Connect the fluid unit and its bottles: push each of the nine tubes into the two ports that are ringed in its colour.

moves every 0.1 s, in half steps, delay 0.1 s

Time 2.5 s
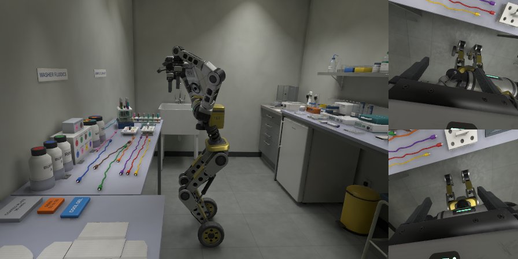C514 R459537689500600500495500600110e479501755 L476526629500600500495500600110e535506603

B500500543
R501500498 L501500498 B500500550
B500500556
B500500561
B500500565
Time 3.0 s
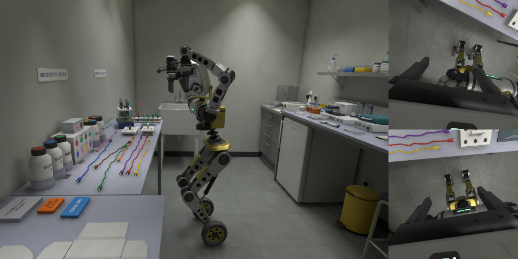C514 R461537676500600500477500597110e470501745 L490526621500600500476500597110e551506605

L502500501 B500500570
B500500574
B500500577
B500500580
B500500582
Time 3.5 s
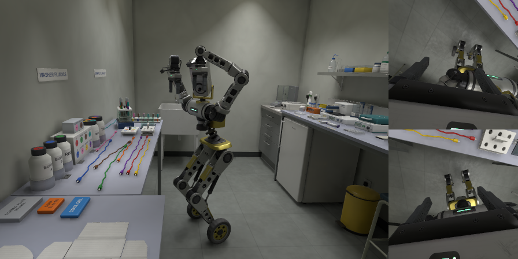C514 R469537659500600500451500587110e459501728 L512526613500600500451500587110e575506615

B500500582
B500500583
R500500500 L500500500 B500500583
B500500582
B500500580
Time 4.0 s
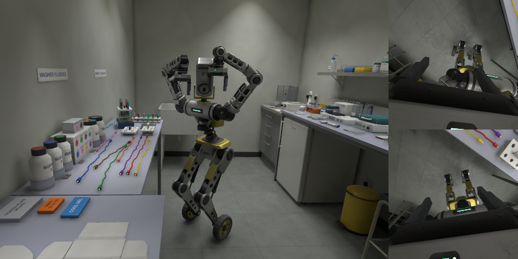C514 R484537643500600500427500568110e453501705 L539526612500600500427500568110e598506633

B500500578
B500500575
B500500572
B500500568
B500500563
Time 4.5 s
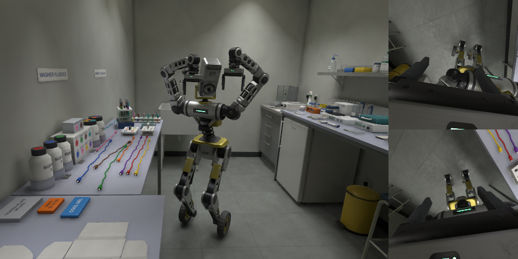C514 R502537632500600500410500544110e454501683 L563526619500600500410500544110e614506657

B500500557
B500500551
L498500499 B500500546
B500500540
B500500532
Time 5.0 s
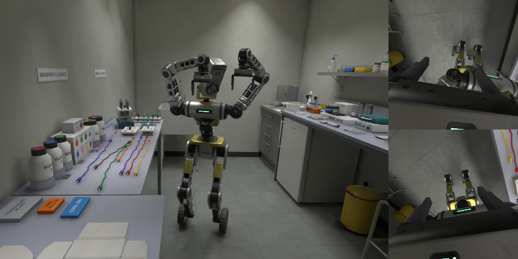C514 R516537628500600500403500524110e459501667 L578526628500600500403500524110e620506675

B500500525
B500500518
R498500499 L498500499 B500500511
B501500504
B508500500
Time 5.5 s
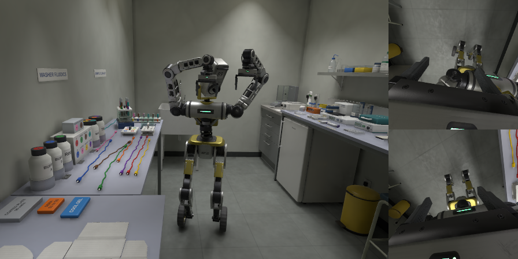C514 R522537627500600500401500515110e461501661 L584526633500600500401500515110e622506684

B519500499
B531500500
B542500500
B551500500
B558500500
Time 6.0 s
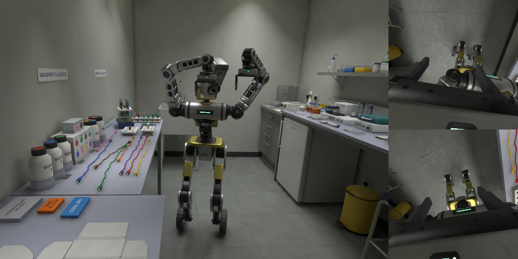C514 R520537615500600500401500515110e459501649 L582526621500600499401500515110e620506671

B563500500
B565500500
B564500500
B562500500
B557500500
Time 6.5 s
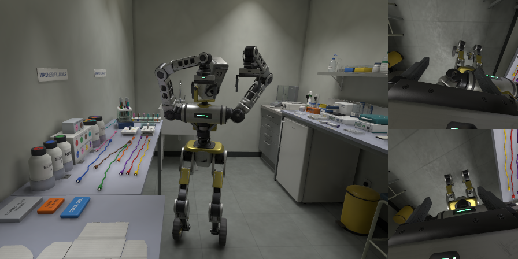C514 R515537585500600500401500515110e454501615 L578526590500600500401500515110e615506638

B550500500
B542500500
B532500500
B520500500
B508500499
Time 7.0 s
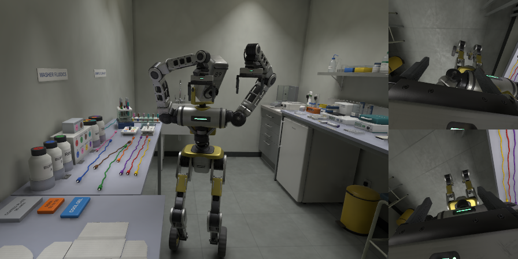C514 R511537556500600500401500515110e450501590 L573526561500600500401500515110e611506612

B502500495
B502500486
B504500474
R497500498 B506500462
R497500501 B509500452
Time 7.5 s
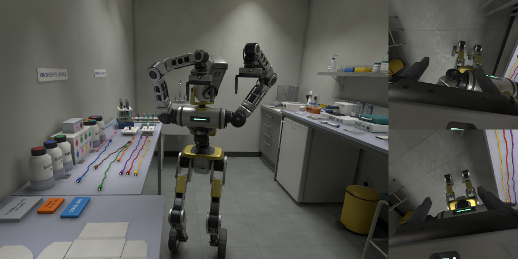C514 R508537553500600500402500519110e448501590 L570526556500600500402500519110e610506605

B510499444
L499500497 B511499437
B512499431
B513499426
L498500499 B513499423
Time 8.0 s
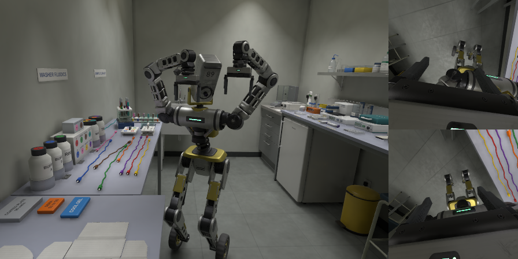C514 R491537552500600500408500540110e441501600 L552526541500600500408500540110e602506580

B513499422
B513499423
B512500425
B512500430
B511499436
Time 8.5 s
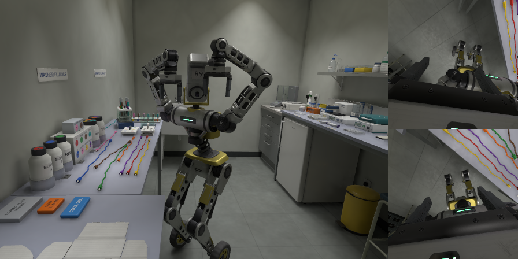C514 R469537556500600500424500565110e435501617 L524526527500600500424500565110e583505551

B510499443
B508499451
B506500461
B505500471
L503500499 B503500482
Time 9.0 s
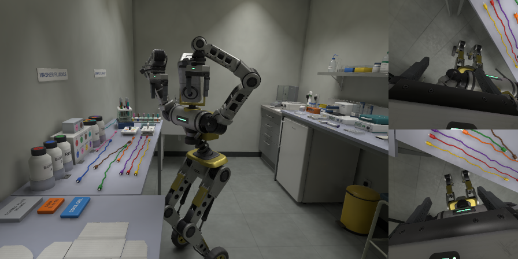C514 R456537562500600500438500578110e434501629 L504526523500600500438500578110e566505534

R501500498 L503500499
hold
hold
hold
hold
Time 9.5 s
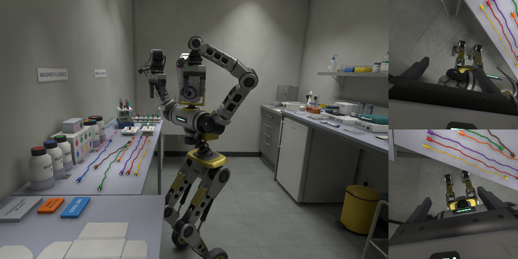C514 R453537563500600500441500581110e435501630 L501526522500600500441500581110e563506532

R500494500 L500494500
R500482500e500482500 L500482500e500482500
R500466500e500464500 L500466500e500464500
R500452500e500456500 L500452500e499456502
R500450500e501458498 L500450500e497456501
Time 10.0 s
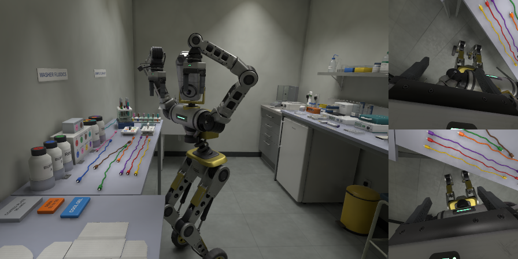C514 R453532563500600500441500581110e435497630 L500521522500600500441500581110e563502532

R500454500e501458498 L500454500e497456501
R500458500e500458500 L500458500e500458500
R500464500e499458502 L500464500e503460499
R500478500e496464502 L500478500e506468497
hold
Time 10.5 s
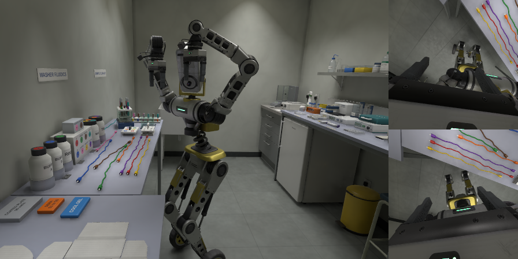C514 R453520563500600500441500581110e435486630 L500509522500600500441500581110e562490532

hold
R500500500
hold
hold
R488508512498510499460 L507510492497492501460e509510489
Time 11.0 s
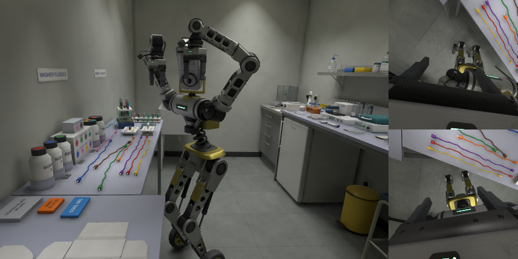C514 R453519563500600500441500581110e435484630 L500508522500600500441500581110e563488531

R474516529497520498460 L513524482493486500460e518522473
R455528548495526497460 L523538469492482502460e528534463
R440536562495528497460 L529550459492480502460
R433542570495530497460 L531558455490478501460
R432542572497530498489e448540585 L531560455490478501489
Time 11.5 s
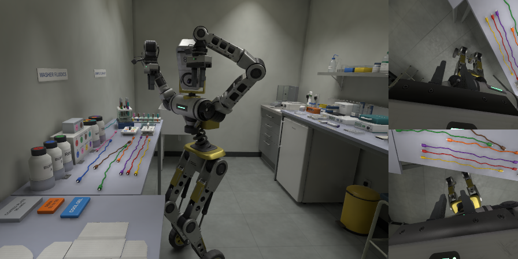C514 R442526575502600496460505591025e428485644 L506518515499600493430504571025e569495525

R433542570497528498500e454544582 L529560454490478501500
R434542568497528498500e457552581 L527560453490478501500
R435540571496530500500e458560580 L526560455490478501500e528554468
R433542570496530500500e469564580 L526560455490480501500
R433542570495530497500e483562580 L525562454490480501500
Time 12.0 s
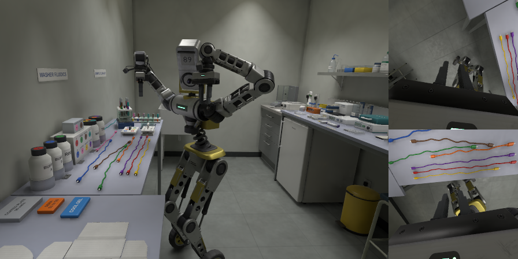C514 R424538594502600490487510599023e415499667 L514534502500599484417509554024e579508518

R433542570495530497500e489566577 L524562456490478501500
R433542570497528498500 L520564458490478501500
R434542568497528498500e490582561 L516566456491478499500
R434542568497530498500 L514566457491478499500
R433544570497530498500 L510566459490478501500
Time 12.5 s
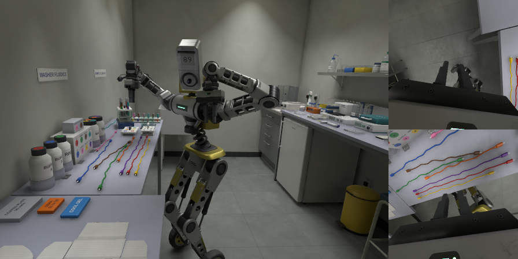C514 R406550613502599485515515598023e411519687 L519552490503597476407512535024e584524512

R435544571497530498500 L504568461490480501500
R433542570496530500500 L499570462490480501500
R432542569496528500500 L490570466490478501500
R433544570497528498500 L481570470490478501500
R433544567497530498500 L466568475490478501500
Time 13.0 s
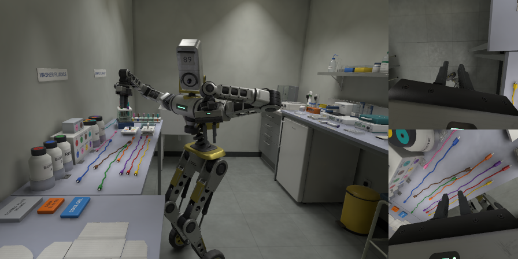C514 R388562632499598480541519589023e415540700 L519572480507595468402513515024e585528511

R434544565497530498500 L455562485490480501500
R438540561497526498500 L449548496490482501500
R446536556496524500500 L448536502492482502500
R455528545497520501500 L456528504494484503500
R471518529498512499500 L471518506496490502500e452574467
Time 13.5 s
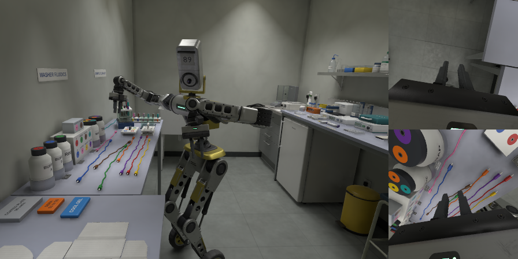C514 R372573649496597477563521575023e420553705 L506585478513592463401512496024e572544494

R483510518500508500500 L480508507497494501500e469526482
R486508515499506502500 L484502504e478502487
R486510512500506500500e501506503 L484504504498498499500e483492490
R486510512498506499500e500508500 L485506505498496499500e482492487
R487508513498506499500 L485504505497496501500e480498491
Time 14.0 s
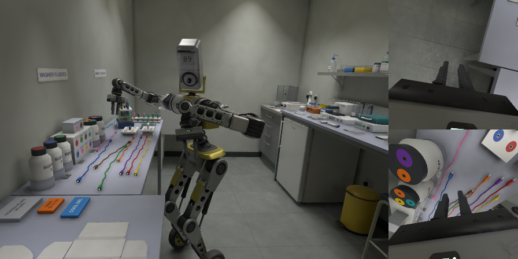C514 R367576654495597476568521570023e421554706 L501588479514591461401511490024e563553489

R487508513500506500500 L485504505497496501500e483500490
R487508513500506500500 L485506505499496502500e482496492
R486510515498506499500 L484506504500494500500e478494490
R472520528498512499500 L471508511497490501500e459490483
R455532545497520498500e501500503 L449510519493486500500e433480477
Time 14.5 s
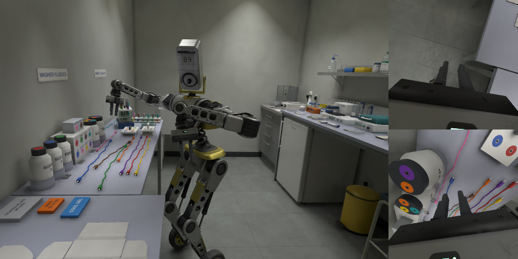C514 R363579658494597475573521565023e422556706 L496589480516590460402511485024e557552486

R442542559497526498500e502504501 L435508527490482501500e409474474
R435546564496528500500 L431504531490480501500e400472481
R434546565496530500500 L430506536492480502500e394466491
R435550566495530497500 L428506539492478502500e394464498
R435552564495530497500 L429502542492478502500e393462509
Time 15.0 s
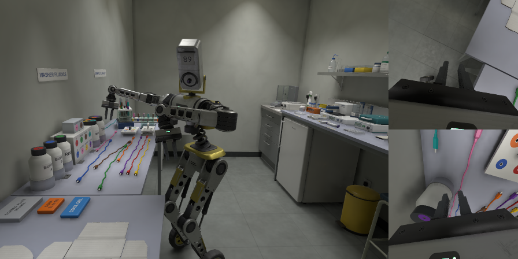C514 R347591674489596473587522544023e421555706 L478591489523587456406508467024e533545481

R433550563496530500500 L431500543492480502500e397458518
R435552559496530500500e460468465 L433500542492480502500e401456526
R441552553496530500500e452482455 L439500541492478502500e411456533
R448552541496528500500e451496450 L451500536492480502500e427464534
R465540521496526500500 L466500526492482502500e446476529
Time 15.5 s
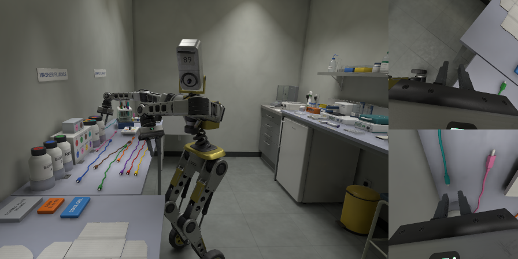C514 R330605691484595473596521517023e412547698 L460591500531583454415503448024e506534487

R483524506498520499500 L482500515494486503500e468486518
R494510503 L494500506
R497502501500502500500 L499500502
hold
hold
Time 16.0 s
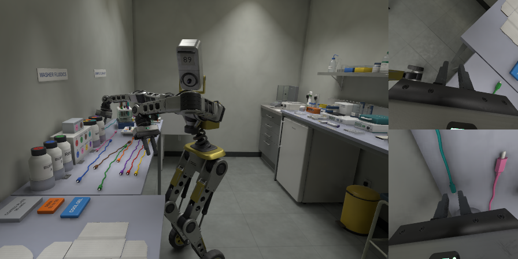C514 R326609692482595473598521506023e407548692 L457591503534582454419500441024e498530491

R499508497
R497520494
R493528491
R492530490
R493530491
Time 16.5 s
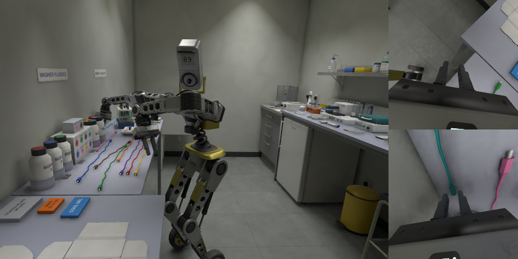C514 R326614691482595473598521506023e405549691 L457591503533582454419500441024e498530491

R493528491
R494522494
R498514496
R499508497
hold
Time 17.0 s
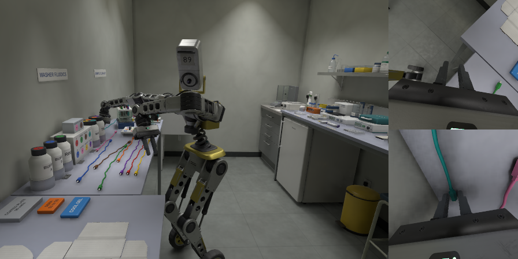C514 R324620689482595473598521506023e403552688 L457591503533582454419500441024e498530491

R500504500
R500504500498500499477
hold
hold
hold
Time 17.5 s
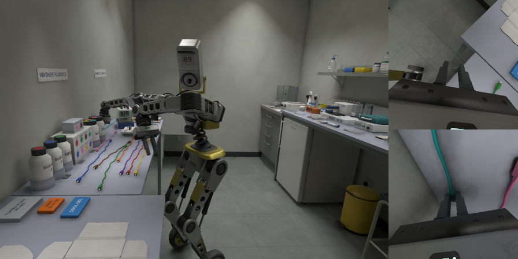C514 R324620689482594472598520506013e402553687 L457591503533582454419500441024e498530491

hold
hold
R504484505
R508460510501500498500
R519426511
R531404511499500497500
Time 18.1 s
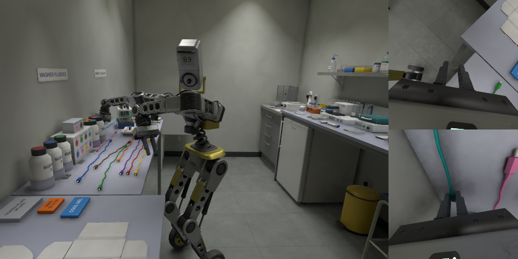C514 R326614690482595473598520506013e404551689 L457591503533582454419500441024e498530491

R544398505499500497500 L500500500
R555404493500498496500
R566416478
R575428467500500496500
R585442457
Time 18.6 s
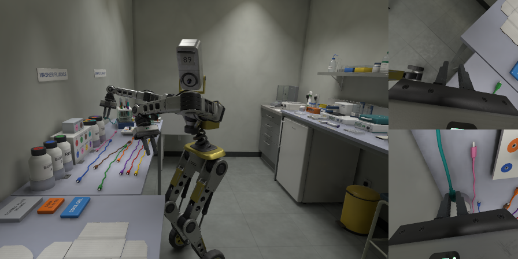C514 R338591689484595473598518506013e418550703 L457591503533582454419500441024e498530491

R590456449500500496500
R593470444e537540520
R593480436499498495500e538542515
R592492431e536530514
R589500427499500495500e535508516
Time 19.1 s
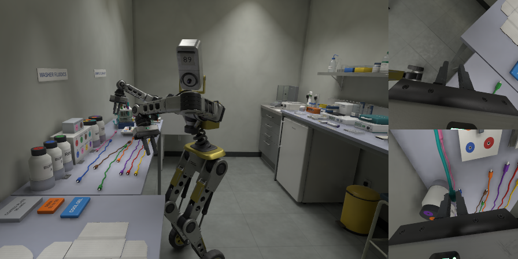C514 R361579676486595473598516506013e430561710 L457591503533582454419500441024e498530491

R584506420e530494516
R577510413499498495500e511494504
R566514407500498493500e494494499
R557516399e480484495
R546516395499498495500e463472488
